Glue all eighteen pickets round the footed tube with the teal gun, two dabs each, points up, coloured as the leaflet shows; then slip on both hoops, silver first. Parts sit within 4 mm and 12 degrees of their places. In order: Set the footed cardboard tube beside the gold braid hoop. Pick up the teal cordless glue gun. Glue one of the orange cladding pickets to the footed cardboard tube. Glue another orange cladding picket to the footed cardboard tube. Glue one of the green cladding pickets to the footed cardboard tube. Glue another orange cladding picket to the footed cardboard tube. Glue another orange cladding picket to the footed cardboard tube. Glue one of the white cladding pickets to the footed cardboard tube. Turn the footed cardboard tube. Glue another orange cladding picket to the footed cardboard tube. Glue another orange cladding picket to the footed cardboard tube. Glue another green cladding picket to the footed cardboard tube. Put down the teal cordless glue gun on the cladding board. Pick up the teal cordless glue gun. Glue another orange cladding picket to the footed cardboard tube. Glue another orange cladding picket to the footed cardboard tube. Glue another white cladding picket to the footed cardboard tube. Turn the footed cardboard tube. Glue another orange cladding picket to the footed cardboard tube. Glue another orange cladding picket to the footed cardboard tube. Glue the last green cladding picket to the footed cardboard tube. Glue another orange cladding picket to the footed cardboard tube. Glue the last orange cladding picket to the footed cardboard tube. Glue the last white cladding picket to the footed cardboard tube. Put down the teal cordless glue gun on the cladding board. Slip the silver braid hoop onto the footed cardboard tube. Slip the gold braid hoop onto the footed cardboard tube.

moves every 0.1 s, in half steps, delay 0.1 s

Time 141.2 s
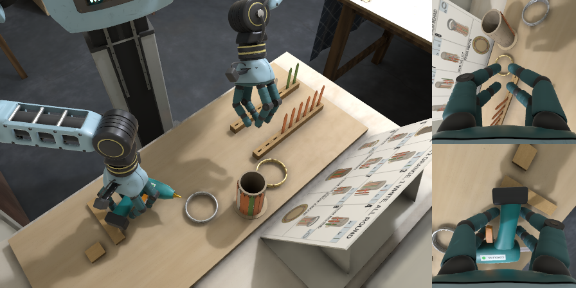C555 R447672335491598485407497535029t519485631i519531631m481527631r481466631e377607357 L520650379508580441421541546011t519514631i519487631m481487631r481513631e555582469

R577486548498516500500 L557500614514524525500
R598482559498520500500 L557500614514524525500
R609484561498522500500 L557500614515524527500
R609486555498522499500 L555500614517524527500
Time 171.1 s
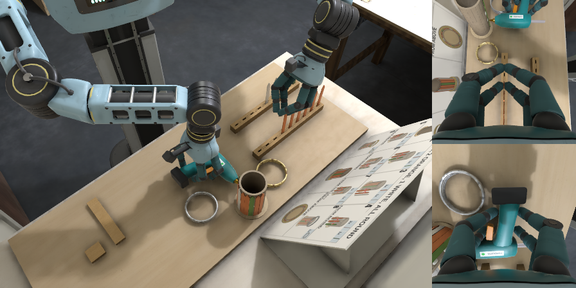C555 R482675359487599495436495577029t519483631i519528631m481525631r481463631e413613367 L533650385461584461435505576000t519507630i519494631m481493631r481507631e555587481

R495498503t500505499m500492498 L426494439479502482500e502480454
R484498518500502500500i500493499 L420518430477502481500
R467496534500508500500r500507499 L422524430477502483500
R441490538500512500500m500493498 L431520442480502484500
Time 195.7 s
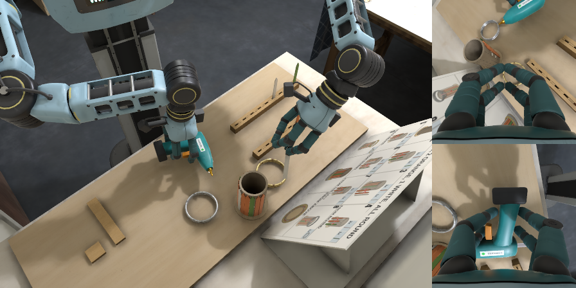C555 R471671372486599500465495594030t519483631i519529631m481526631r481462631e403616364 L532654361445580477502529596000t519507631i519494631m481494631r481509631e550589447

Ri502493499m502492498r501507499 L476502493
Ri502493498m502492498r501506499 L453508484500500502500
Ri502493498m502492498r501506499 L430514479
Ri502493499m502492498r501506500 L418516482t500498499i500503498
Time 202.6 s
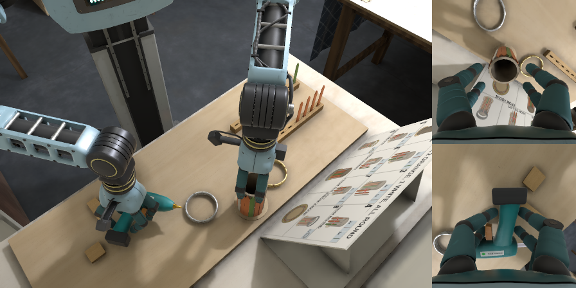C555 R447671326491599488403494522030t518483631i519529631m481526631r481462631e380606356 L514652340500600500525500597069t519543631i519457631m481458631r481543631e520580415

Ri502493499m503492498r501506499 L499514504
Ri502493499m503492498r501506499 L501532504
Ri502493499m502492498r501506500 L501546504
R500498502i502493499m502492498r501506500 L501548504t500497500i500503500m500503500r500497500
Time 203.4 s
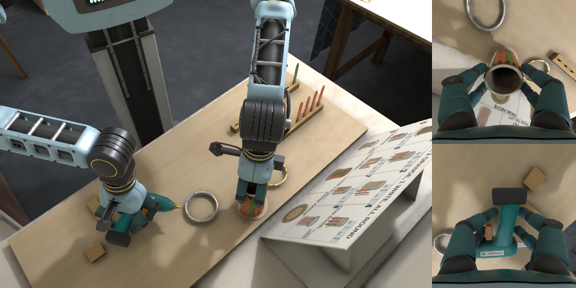C555 R448671326491599488403494522030t518483631i519529631m481526631r481462631e380606356 L515661340500600500525500597054t519535631i519465632m481465631r481534631e519585414

Ri502493499m502492498 Lt500493499i500510498m500510498r500490498
Ri502493499m502492498 Lt500490498i500515497m500515497r500486497
Ri502493499m502492498 Lt500491499r500489498
Ri502493499m502492498 Li500512498m500512498
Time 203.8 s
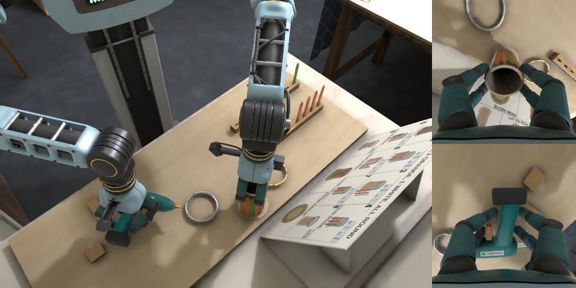C555 R448671326491599488403494522030t518483631i519529631m481526631r481462631e380606356 L515661340500600500525500597049t519533631i519468631m481468631r481531630e519585414

Ri502493499m502492498
Ri502493499m502492498
Ri502493499m502492498 L499496502500492500500
Ri502493499m502492498 L499494502500482500500
Ri502493499m502492498 L499494504500462500500
Ri502493499m502492498 L501496504500442500500
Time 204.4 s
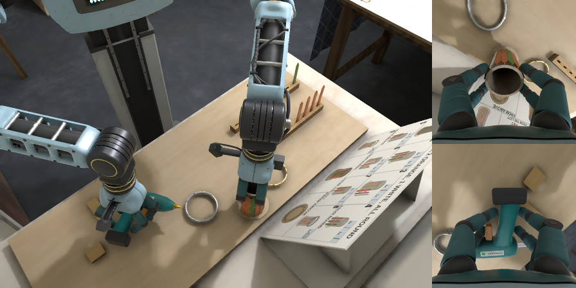C555 R448671326491599488403494522030t518483631i519529631m481526631r481462631e380606356 L514661340500600500521500598049t519533631i519468631m481468631r481531630e519585414

Rt500504499i502493499m502492498 L501498504500418500500
Ri502493499m502492498 L499498504500400500500
Ri502493499m502492498 L499498504500386500500
Rt500505498i501494499m502492498 L499498504500378500500
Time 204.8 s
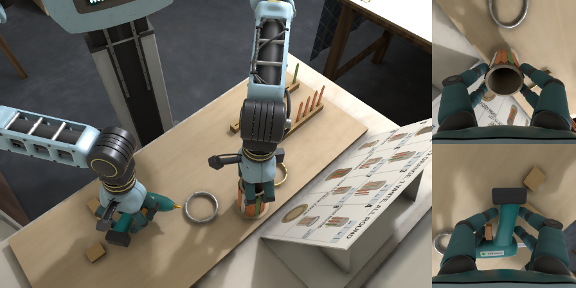C555 R448671326491599488403494522030t518483631i519529631m481526631r481462631e380606356 L515661340500600501478499598049t519533631i519468631m481468631r481531630e519585414

Ri501494499m502492498 L499498504500376500500
Ri501494499m502492498 L499498504500374500500
Ri501494499m502492498 L499496504500376500500
Ri501494499m502492498 L499498504500378500500
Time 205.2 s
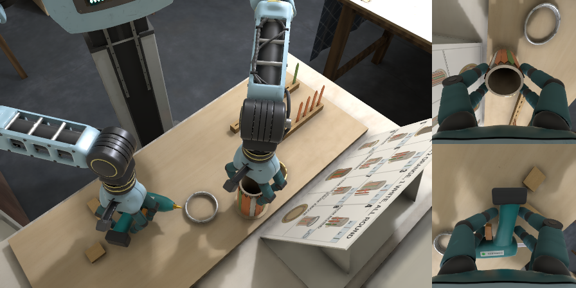C555 R448671326491599488403494522030t518483631i519529631m481526631r481462631e380606356 L515661340500600500419500558049t519533631i519468631m481468631r481531630e519585414

Ri501494499m502492498 L499500504500392500500
Ri501494499m502492498 L499502504500406500500
Ri501494499m502492498 L499502504500430500500
Ri501494499m502492498 L501500504500452498500t499493499i500510499m500510499r500492499
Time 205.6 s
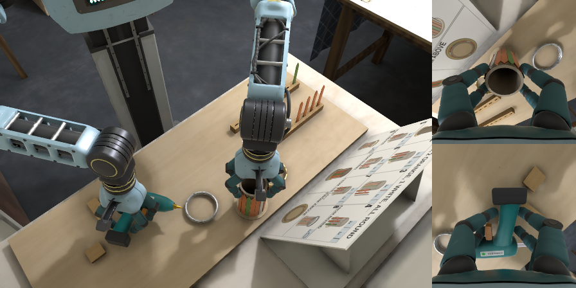C555 R448671326491599488403494522030t518483631i519529631m481526631r481462631e380606356 L514661340500600500401500489049t519533631i519468631m481468631r481531630e519585414

Ri501494499m502492498 L501498504500474498500t500497500i500504500m500504500r500497500
Ri501494499m502492498 Lt500501500i500499500m500499500r500501500
Ri501494499m502492498 L499498504t500503500i500497500m500497500r500503500
Ri501494499m502492498 Lt500505500i500496500m500496500r500505500
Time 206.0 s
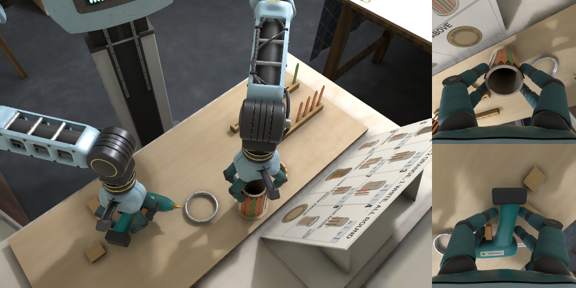C555 R448671326491599488403494522030t518483631i519529631m481526631r481462631e380606356 L515661340500600500404500473051t519534631i519467631m481467631r481532631e519584414

Ri501494499m502492498 Lt500507500i500492500m500492500r500509500
Ri501494499m502492498 Lr500507500
Ri501494499m502492498 Lt500503500i500496500m500496500
Ri501494499m502492498
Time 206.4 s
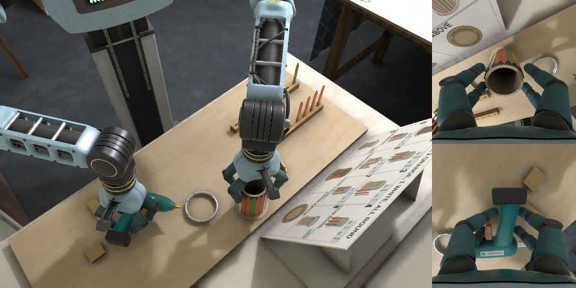C555 R448671326491599488403494522030t518483631i519529631m481526631r481462631e380606356 L515661340500600500404500473065t519541631i519460631m481460631r481540631e519584414

Ri501494499m502492498
Ri501494499m502492498
Ri501494499m502492498
Ri501494499m502492498
Ri501494499m502492498
Ri501494499m502492498 L499496504
Ri501494499m502492498 L499478504
Ri501494499m502492498 L499452504
Ri501494499m502492498 L492436508490502494500
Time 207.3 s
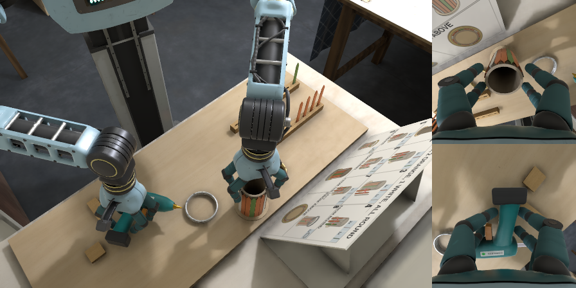C555 R448671326491599488403494522030t518483631i519529631m481526631r481462631e380606356 L515659340500600500404500473066t519542631i519459631m481459631r481541631e519584414

Ri501494499m502492498 L481434515480508484500t500496500i500504500m500504500r500496500
Ri501494499m502492498 L463452525472512476500t500488500i500512500m500512500r500487500
Ri501494499m502492498 L448474535467514473500t500488500i500512500m500512500e527438537
Ri501494499m502492498 L440492541467514473500t500488500i500512500m500512500r500488500e517452529
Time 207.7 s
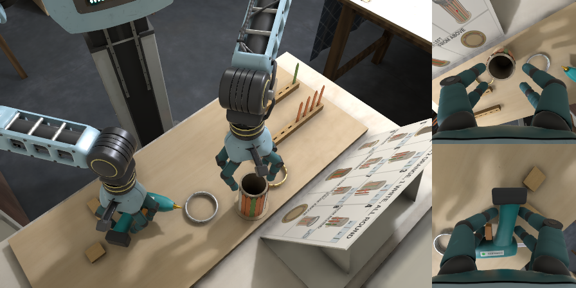C555 R448671326491599488403494522030t518483631i519529631m481526631r481462631e380606356 L511650342510599488403507477052t519534631i519465631m481466631r481534631e523573419

Ri501494499m502492498 L434500542467516475500t500498500i500503500m500503500r500498500e496448519
Ri501494499m502492498 L434504542467516475500t500495499i500508499m500508499r500492499e473442508
Ri501494499m502492498 L434506544467514473500t500498500i500502500m500502500r500498500
Ri501494499m502492498 L436508544469514474500t500496499i500506499m500505499r500495499
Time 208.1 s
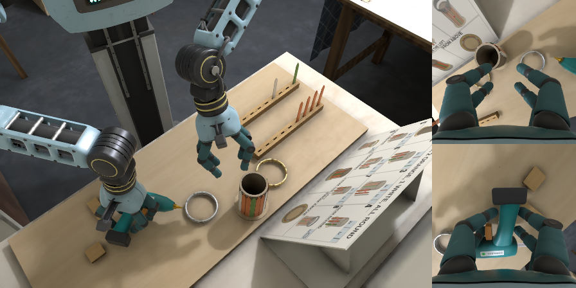C555 R448671326491599488403494522030t518483631i519529631m481526631r481462631e380606356 L501649348524591466403519483036t519527631i519474631m481474631r481526631e524563423

Ri501494499m502492498 L436510544472516476500t500499500i500502500m500502500r500499500e522550491
Ri501494499m502492498 L459504528480510484500t500499500i500503500m500503500r500497500e556590495
Ri501494499m502492498 L485498514486502493500i500500501m500501501r500499501e560586501
Ri501494499m502492498 Lt500498500i500503500m500503500r500498500
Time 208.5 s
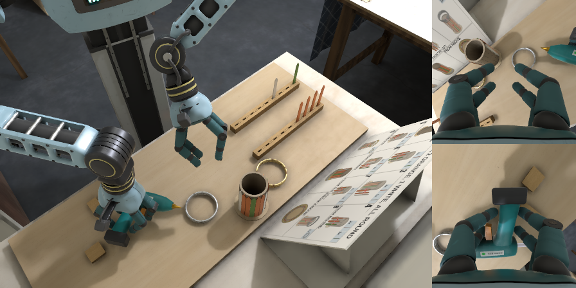C555 R447671326491599488403494522030t518483631i519529631m481526631r481462631e380606356 L491650354532581450405529487031t519524631i519477631m481477631r481523631e526568423

Ri501494499m502492498 Li500499500m500499500r500500501
Ri501494499m502492498 Lm500499500r500501500
Ri501494499m502492498 Li500499500
Ri501494499m502492498 Lt500500501
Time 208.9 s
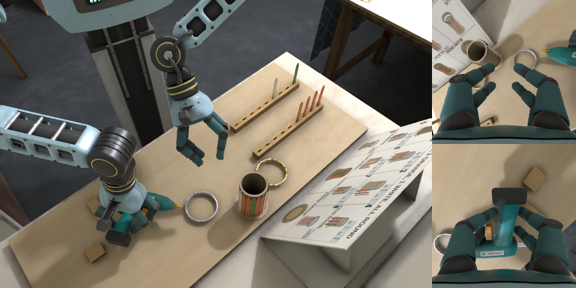C555 R448671326491599488403494522030t518483631i519529631m481526631r481462631e380606356 L491650354532580450405529486029t519523630i519477631m481477631r481523631e527570423

Ri501494499m502492498
Ri501494499m502492498
Ri501494499m502492498 L500500502
Ri501494499m502492498 L502500501
Ri501494499m502492498
Ri501494499m502492498
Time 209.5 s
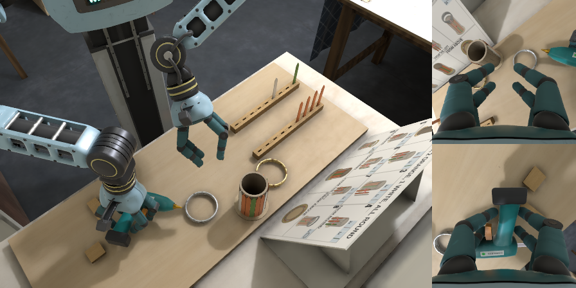C555 R448671326491599488403494522030t518483631i519529631m481526631r481462631e380606356 L491650354532580450405529486030t519523631i519477631m481477631r481523631e527570423

Ri501494499m502492498
Ri501494499m502492498
Ri501494499m502492498
Ri501494499m502492498 L506498509500504500500t500494500i500505500m500505500r500496500
Ri501494499m502492498 L526498523501514504500e549522536
Ri501494499m502492498 L548498538504526507500t500494500i500505500m500505500r500496500e586540570
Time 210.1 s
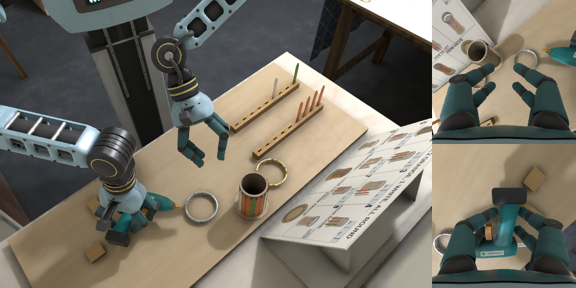C555 R448671326491599488403494522030t518483631i519529631m481526631r481462631e380606356 L492650354532580450405529486027t519522631i519478631m481478631r481523631e528570423

Ri501494499m502492498 L570500554505536511500i500505500m500505500r500496500
Ri501494499m502492498 L582500563503540512500r500496500
Ri501494499m502492498 L588500568503544512500t500497499i500503499m500503499
R507496504i501494499m502492498 L586498568503544514500t500499500i500501500m500501500r500497500
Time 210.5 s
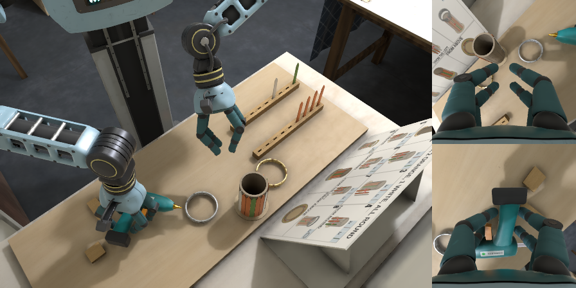C555 R448671326491599488403494522030t518483631i519529631m481526631r481462631e380606356 L504651363516583447403523507015t519516631i519484631m481484631r481517631e547576445

R527492508i501494499m502492498 L583498567505544513500
R555488514502500500500i501494499m502492498 L583498565505544513500e534532640
R585482519i501494499m502492498 L585500565505544513500e522542630
R604480523i501494499m501492498 L587500564505544513500e511550619
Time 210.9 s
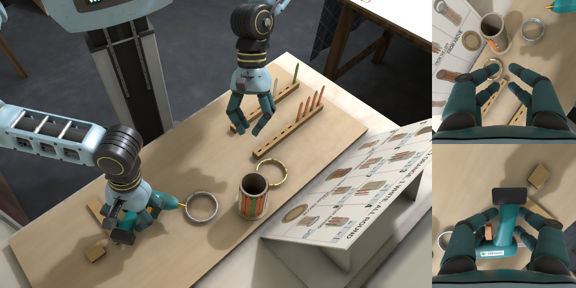C555 R452670327491599488403494522030t518483631i519529631m481526631r481462631e384606357 L516650373498585447406517530014t519515631i519485631m481485631r481515631e554579465

R613478525i501494499m501492498 L589500566505544513500
R606482525500498498500t500504499i501494499m501492498 L587500566505544513500
R587486521i501494499m501492498 L585500566505544513500
R561492515t500505499i501494499m501492498 L580498563505542513500
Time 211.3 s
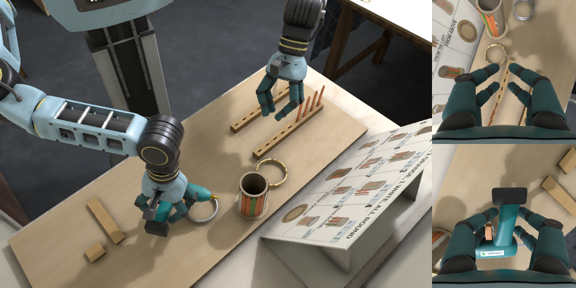C555 R472667331491599489403493522030t518483631i519529631m481526631r481462631e406605361 L533651386476585454418507557014t519515631i519485631m481485631r481515631e554587487

R532496507500500498500i501494499m501492498 L573496557505540511500
Ri501494499m501492498 L558496546502534510500
Ri501494499m501492498 L533496527
Ri501494499m501492498
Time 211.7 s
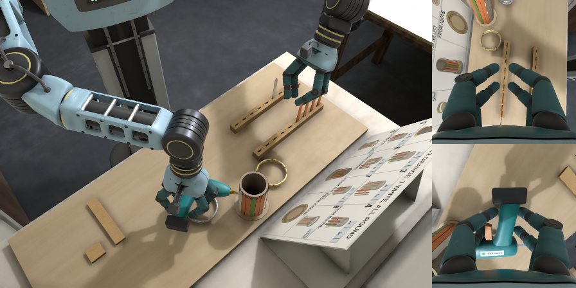C555 R479667332491599489403494522030t519483631i519529631m481526631r481462631e411604363 L544651394462584462431502573014t519515631i519485631m481485631r481515631e554589490

Ri501494499m501492498
Ri501494499m501492498
Ri501494499m501492498 L499498502502500500500
Ri501494499m501492498 L499498502
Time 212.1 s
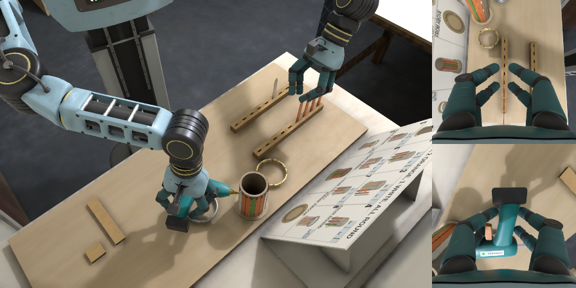C555 R479667332492599489403494522030t519483631i519529631m481526631r481462631e411604363 L546651396459584463434501575014t519515631i519485631m481485631r481515631e554589490

Ri501494499m501492498
Ri501494499m501492498 L496498501
Ri501494499m501492498
R494496499i501494499m501492498 L494498499
Ri501494499m501492498 L492498500
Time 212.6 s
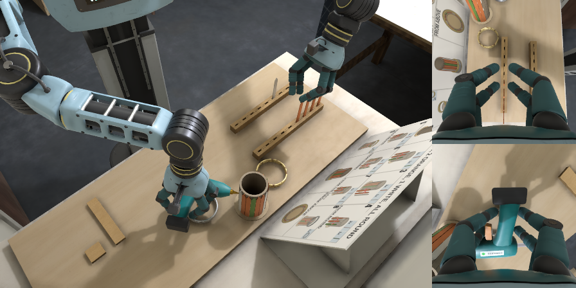C555 R479667332492599489403494522030t519483631i519529631m481526631r481462631e411604363 L546651396459584464434500575014t519515631i519485631m481485631r481515631e554589490

Ri501494499m501492498
Ri501494499m501492498
Ri501494499m501492498
Ri501494499m501492498
Ri501494499m501492498
Rt500508497i501489497m502487496r500512498
Rt500511496i501483496m502482494r500518497
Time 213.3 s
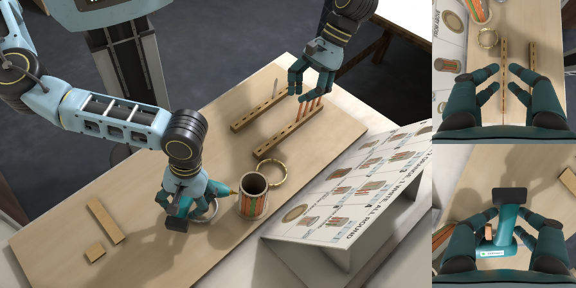C555 R478667332491599489403494522030t519483631i519529631m481526631r481462631e410604363 L545651396459584464434500575014t519515631i519485631m481485631r481515631e554589490

Ri501483496m502482494
Rt500511496i501483496m502482494
Ri501484496m502482494r500513498
Ri501484496m502482494
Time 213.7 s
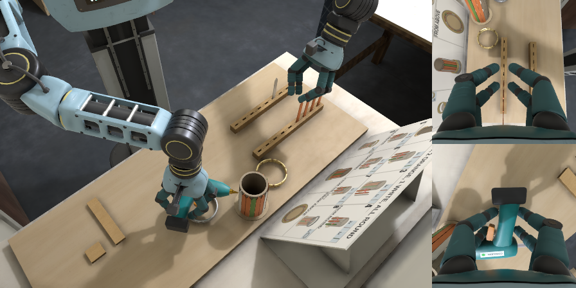C555 R478667332491599489403494522028t519483631i519528631m481525631r481466631e410604363 L545651396459584464434500575014t519515631i519485631m481485631r481515631e554589490

Ri501484496m502482494
Ri501484496m502482495
Rt500509497i501487497m502485496r500510499 L498504500
Rt500508497i501489497m502487496r500507499 L498514500
Rt500507498i501490498m502489497r500506499 L498524500
Rt500506498i501492498m502490497r500506499 L496532501
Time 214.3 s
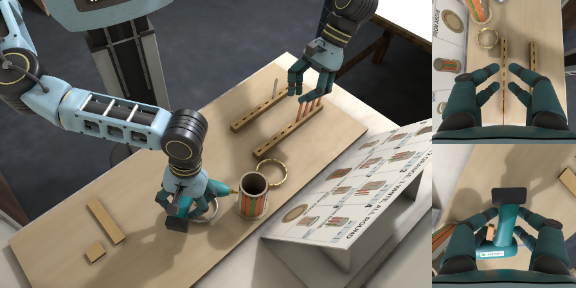C555 R478667332492599489403494522029t519483631i519528631m481525631r481464631e410604363 L545652396459584464434500575014t519515631i519485631m481485631r481515631e554589489

R496510501i501492499m502491498r500506500 L496534501
R497532503t500505499i501493499m502491498 L497530503
R497542503i501493499m502492498r500506500 L499520502
R497530503i501493499m502492498 L499510502
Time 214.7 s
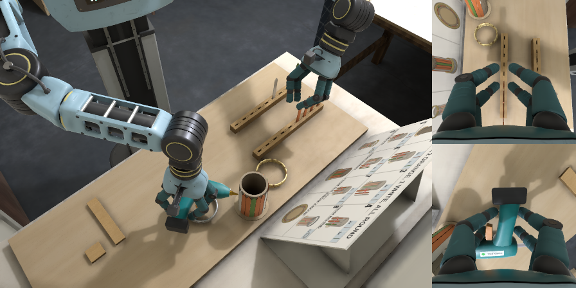C555 R478670332491599489403494522030t519483631i519529631m481525631r481462631e411606364 L545658395459584464434500575014t519515631i519485631m481485631r481515631e554590488

Ri501493499m502492498
Ri501493499m502492498
Ri501493498m502492498
Ri501494498m502492498
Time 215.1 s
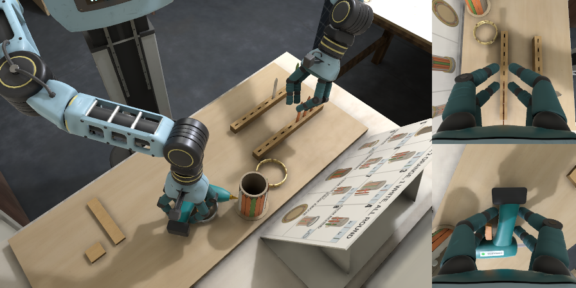C555 R478673332491599489403494522030t519483631i519529631m481525631r481462631e411607364 L545659396459584464434500575014t519515631i519485631m481485631r481515631e554590488

Rt500508497i501489498m502488497r500512499 Lt500494499i500505500m500505500r500496500
Rt500511496i501483496m502483495r500517497
Rt500512495i501483496m502482494r500517497 Lt500495500i500505500m500505500r500496500
Ri501483495m502482494 Lt500496500i500505500m500505500r500496500
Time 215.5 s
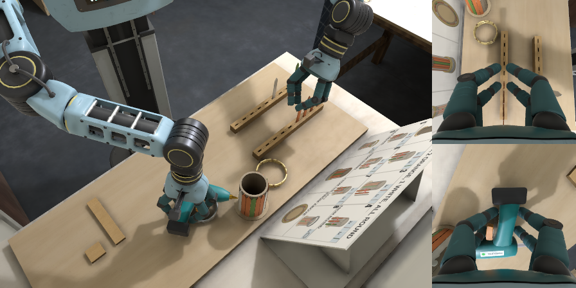C555 R478673332491599489403494522029t519484631i519528631m481525631r481465631e411607364 L545659396459584464434500575005t519510631i519489631m481489631r481512631e554590488

Ri501483496m502482495 Lt500496500i500505500m500505500r500496500
Rt500510496i501483496m502482494r500513498 Lt500496500i500505500m500505500r500496500
Ri501483496m502482494 Li500504500m500504500r500496500
Rt500511496i501483496m502482494 Lt500498499i500504498m500503498r500497499
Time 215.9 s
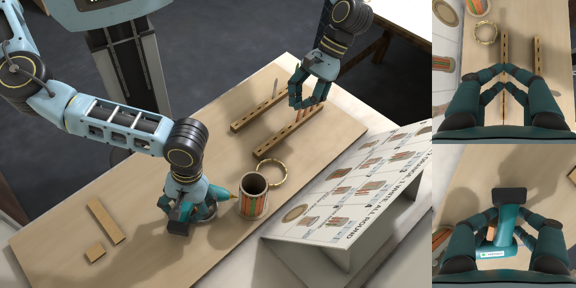C555 R478673332492599489403494522028t519483631i519528631m481525631r481466631e411607364 L545659396459584464434500575000t519506631i519493632m481493632r481509631e554590488

Ri501484496m502482495 Lt500497498i500505497m500505497r500496497
Ri502484496m502483495
Ri502484496m502483495 Lr500496498
Ri502484496m502483495
Rt499510497i502486496m502484495r500511498 L496494501
Rt499508498i502488497m502487496r500509499 L496472501
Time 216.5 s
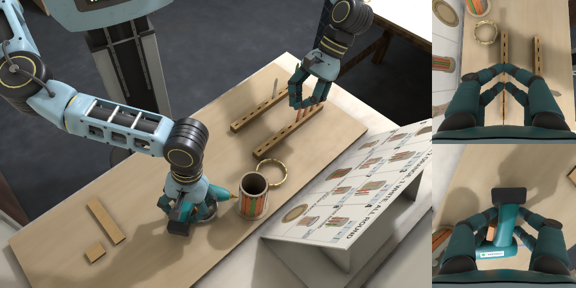C555 R478673332491599489403494522028t519483631i519528631m481525631r481466631e411607364 L545659396459584464434500575000t519506631i519493631m481494631r481509631e554590488

Rt500507498i502490498m502488497r500507499 L494446499500498500500
Rt500507498i502492498m502490497r500505499 L477432491499486496500
Rt500506498i501493498m502491497 L458434477498472492500
Ri501493499m502492498r500506500 L435460460497462488500t500498499i500504498
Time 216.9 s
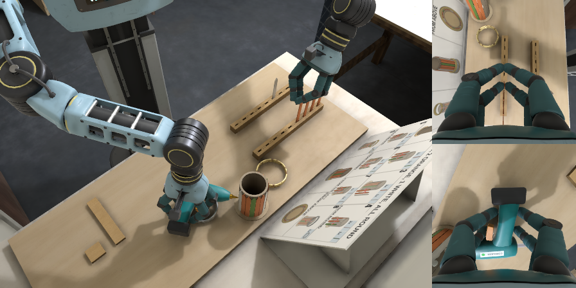C555 R478673332491599489403494522029t519483631i519528631m481525631r481464631e411607364 L545652395460584463433501574000t519506631i519493631m481494631r481509631e554589490

R492496500i501493499m502492498e504500499 L420482447495458487500e506484474
R474498496t500505499i501493499m502492499r500506500e477504489 L410502439495458487500
R449498491i501493499m502492499e449506477 L407506435493456489500t500498499e510474428
R421496487i501494499m502492499 L405508436493456489500e507474408
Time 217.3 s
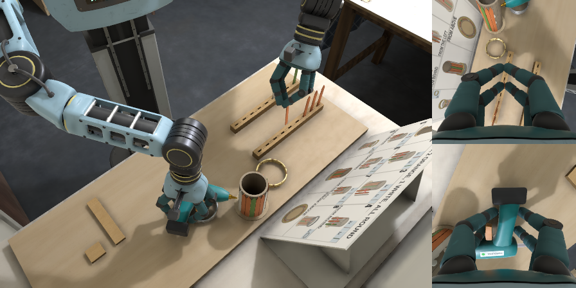C555 R477673332491599489403494522030t519483631i519529631m481526631r481462631e410607364 L533648387477586454417508556000t519506631i519493631m481494631r481508631e554587487

R401490482i501494499m502492498 L405508436493456489500e501468387
R390488478i501494499m502492498 L405510436493458487500
R390488478i501494499m502492498 L407510435493458487500
R405490479i501494499m502492498 L409510433493456487500t500499499
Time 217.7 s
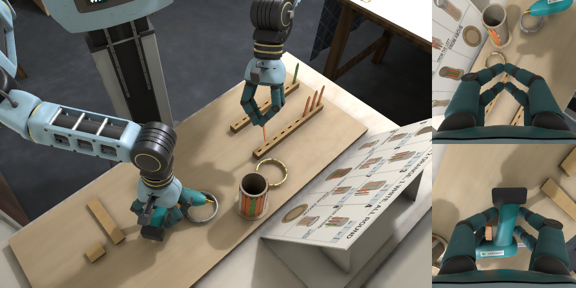C555 R463672329492599488403495522030t519483631i519529631m481526631r481462631e394607358 L518649375496585448407515532000t519506630i519493631m481494631r481508631e555582469

R422492483i501494499m502492498 L410512432495456487500e444490338
R453494490i501494499m502492498 L412512432495456487500
R477496497i501494499m502492498 L413512434495458487500
Ri501494499m502492498 L421510440495460487500
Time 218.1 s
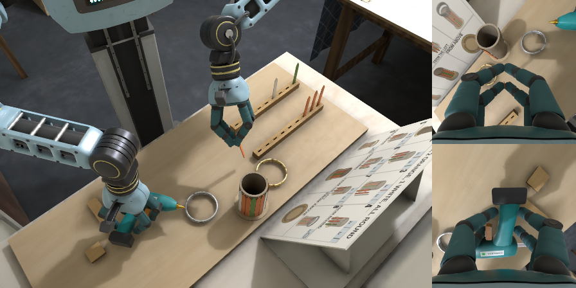C555 R448671325492599489403495522030t519483631i519529631m481526631r481462631e380606356 L502651361519583447403524504000t519507630i519494630m481494631r481508631e543580436

Ri501494499m502492498 L431508450495466489500
Ri501494499m502492498 L456506469
Ri502494499m502492498 L476504487497490497500
Ri502494499m502492498 L494500499
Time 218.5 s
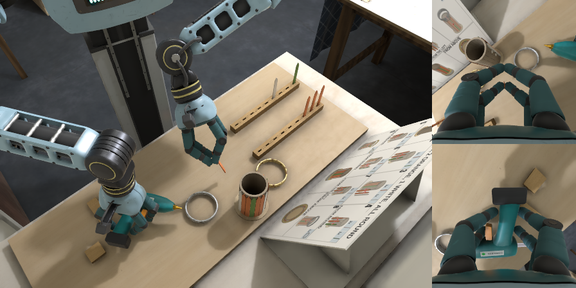C555 R448671325492599489403494522030t519483631i519529631m481526631r481462631e380606356 L491653353532580450405529486000t519507630i519494630m481494631r481508631e532583423

R501496504i502494499m502492498
Ri502494499m502492498
Ri502494499m502492498
Ri502494499m502492498 Lt500498500
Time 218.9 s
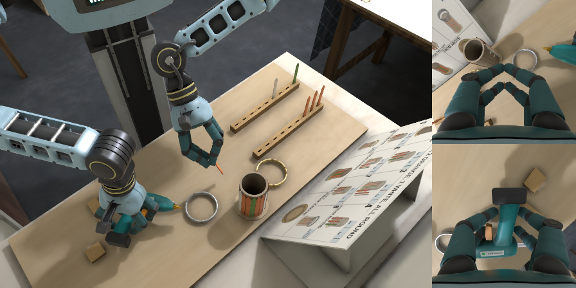C555 R448671325492599489403494522030t519483631i519529631m481526631r481462631e380606356 L491653353533580450406529485000t519507630i519494630m481494631r481508631e532583423

Ri502494499m502492498
Ri502494499m502492498
Ri502494499m502492498 L503500503
R503498503i502494499m502492498 L505500503e500496500
Ri502494499m502492498 Le500496500
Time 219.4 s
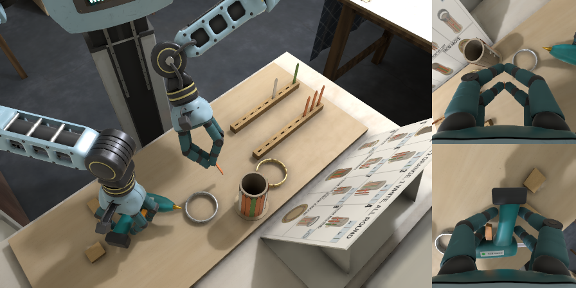C555 R448671325492599489403494522030t519483631i519529631m481526631r481462631e380606356 L491653353533580450406529485000t519507631i519494630m481494631r481508631e532583423

Ri502494499m502492498 L503498503
Ri502494499m502492498
Ri502494499m502492498
Ri502494499m502492498
Ri502494499m502492498 L503500493
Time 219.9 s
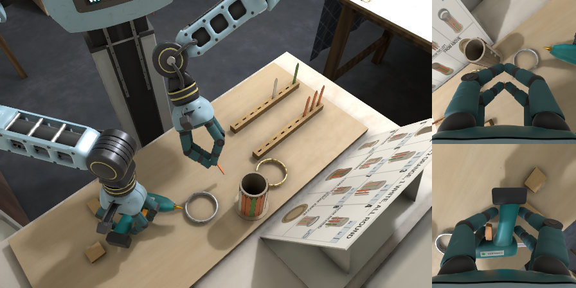C555 R448671325492599489403494522030t519483631i519529631m481526631r481462631e381606356 L492653353533580450406529485000t519507631i519494630m481494631r481508631e532582423

Ri502494499m502492498 L513506475
Ri502494499m502492498 L522512452
Ri502494499m502492498 L530516434e484518485
Ri502494499m502492498 L530516427e479518482
